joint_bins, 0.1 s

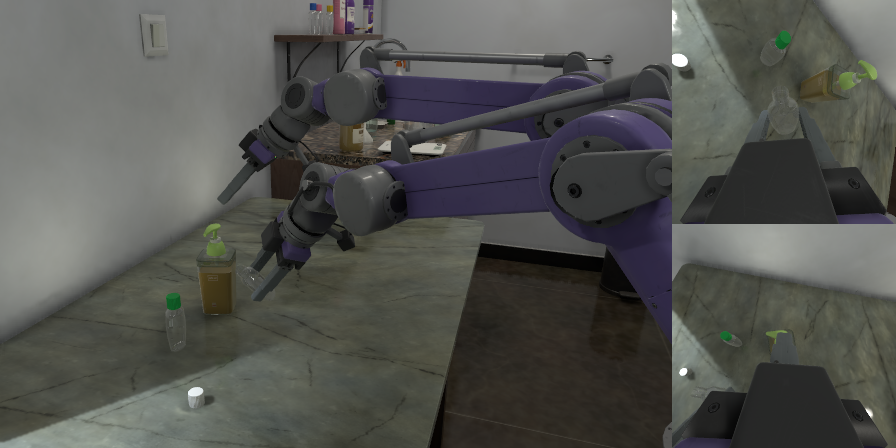R joints 16 34 81 24 43 -32, 721 -323 235, 67 7 -74, 10 -99 0, 0. L joints -35 36 100 -23 46 83, 609 -218 129, 61 -18 -77, 46 -72 52, 42. Torso joints 245. Camera 219 523 524, 30 -89 -33, -95 -32 1

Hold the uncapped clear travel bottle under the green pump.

128 128 128 128 128 128 1 128 131 124 123 127 117 116 128
